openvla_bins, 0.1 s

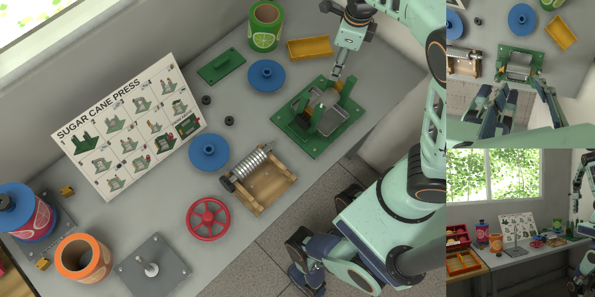R 313 -228 1117, 2 42 91, 37 -85 38, 63. Base. Camera 1982, -1 -41 -91

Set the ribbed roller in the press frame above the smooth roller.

115 140 129 128 122 115 129 128 128 128
